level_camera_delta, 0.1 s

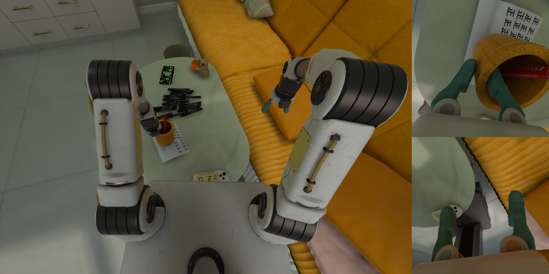R 273 567 440, 0 100 0, 100 0 -2, 72. L -241 738 433, -8 99 15, 88 0 48, 10. Camera 1313, 0 87 49, 100 0 0

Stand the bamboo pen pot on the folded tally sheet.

R500500500 L497521499500500500490
